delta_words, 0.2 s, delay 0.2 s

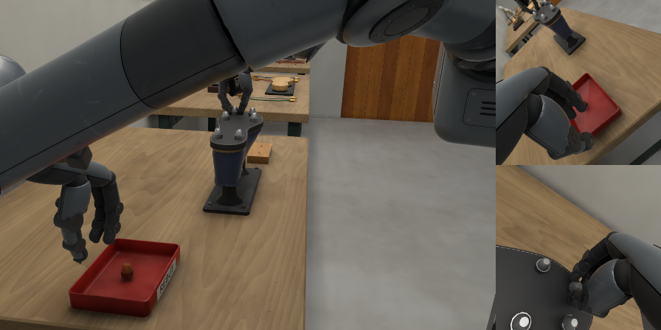R -26 240 1072, 0 100 -1, -94 1 33, 10, tips 15 32 124, 25 60 125, 6 57 124, -13 42 57. L -186 279 484, 0 100 0, -27 0 -96, 30, tips 17 -24 123, 26 -70 125, 6 -70 125, -13 -40 67. Base. Camera 416, 1 34 94, 100 -2 0

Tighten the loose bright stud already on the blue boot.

R left 3 down 2 near 3 cw 49 tipright 1 close 10t505519494i499489497m500492496r500500500 L left 1 open 1t500500500i500500500m500500500r500500500 B500500500
